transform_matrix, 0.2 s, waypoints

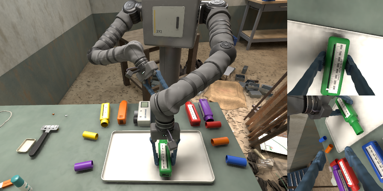R 534 93 174, 40 67 -63, -4 -67 -74, 47. L 729 149 28, 19 7 -98, 31 -95 0, 43. Camera 1073 225 609, -74 -31 -60, -35 94 -6
right matrix: 0.917 -0.040 0.397 0.534 -0.318 -0.673 0.668 0.093 0.240 -0.739 -0.629 0.174; gripper: 0.047
left matrix: 0.931 0.313 0.190 0.729 0.306 -0.950 0.067 0.149 0.201 -0.004 -0.980 0.028; gripper: 0.043

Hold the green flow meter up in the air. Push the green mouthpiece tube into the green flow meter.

right matrix: 0.917 -0.038 0.396 0.534 -0.317 -0.673 0.668 0.093 0.241 -0.739 -0.629 0.174
left matrix: 0.931 0.312 0.189 0.728 0.304 -0.950 0.069 0.149 0.201 -0.007 -0.979 0.027; gripper: 0.058
